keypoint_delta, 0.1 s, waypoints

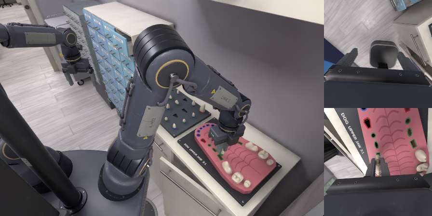R 200 589 422, 0 100 0, 94 0 35, 13. L -406 500 761, 0 100 0, 99 0 -11, 110. Base. Camera 1454, -3 66 75, 100 4 0

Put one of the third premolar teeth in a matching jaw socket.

R503512497513500504489500495 L500500499 B500500501
